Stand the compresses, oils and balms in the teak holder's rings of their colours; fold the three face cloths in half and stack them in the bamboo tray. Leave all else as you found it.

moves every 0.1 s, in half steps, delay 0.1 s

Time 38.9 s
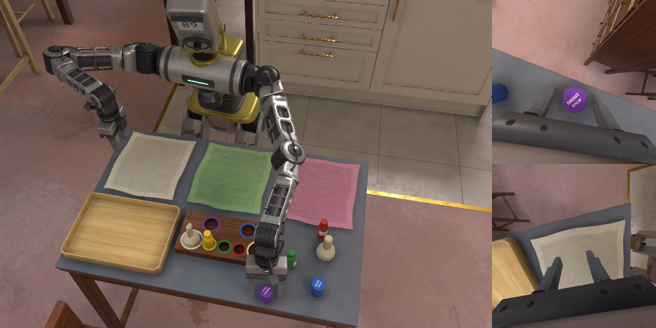C551 R383802518500600500522500598046e332752570 L505822388498594466400500506066e524775477

hold
hold
L501500501500500500497
hold
L500500500500500500497
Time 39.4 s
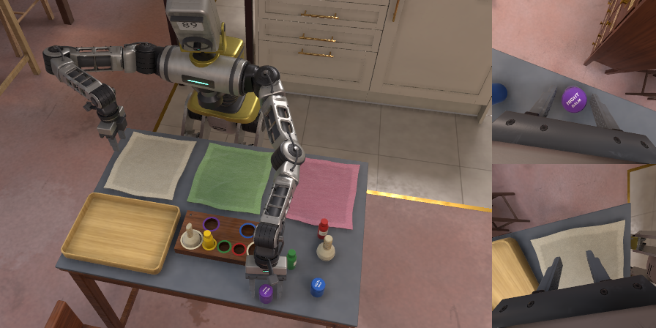C551 R383802518500600500522500598046e332752570 L505822389498594466400500506063e524775477

hold
L500500500500500500497
hold
L500500500500500500497
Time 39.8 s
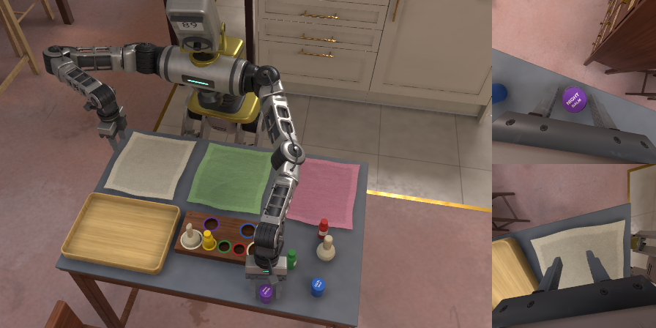C551 R383802518500600500522500598046e332752570 L505822389498594466400500506057e524775477

hold
L500500500500500500497
hold
L500500500500500500497
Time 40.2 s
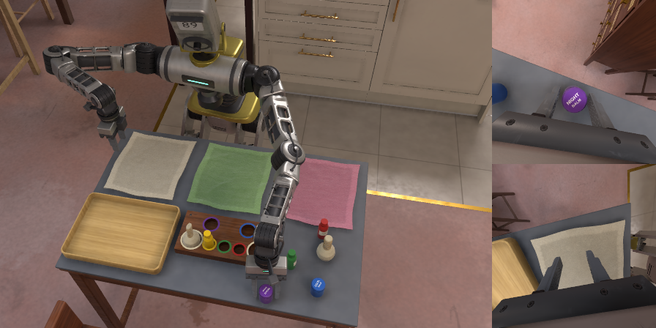C551 R383802518500600500522500598046e332752570 L505822389498594466400500506051e524775477

hold
L500500500500500500497
hold
L500500500500500500497
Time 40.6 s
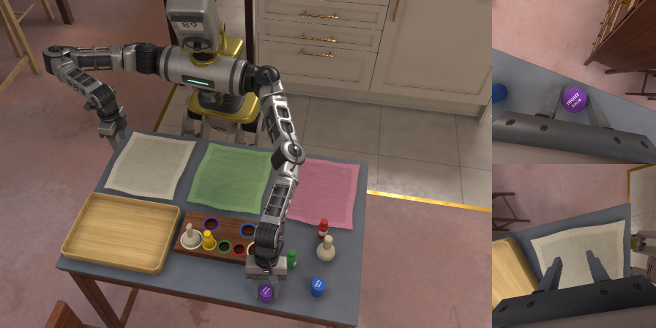C551 R383802518500600500522500598046e332752570 L505822389498594466400500506045e524775477

hold
L500500500500500500497
hold
L500500500500500500497
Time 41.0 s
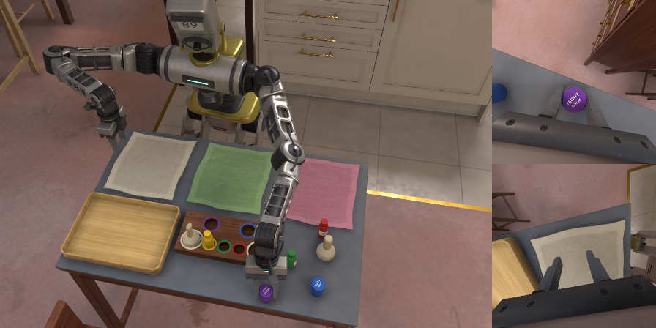C551 R383802518500600500522500598046e332752570 L505822389498594466400500506039e524775477

hold
L500500500500500500497
L500500500500500500497
L500500500500500500497
L500500500500500500497
L500500500500500500497
L500494500500500500497
L500482500500500500497
L498462504500500500497
L497446508499500501497
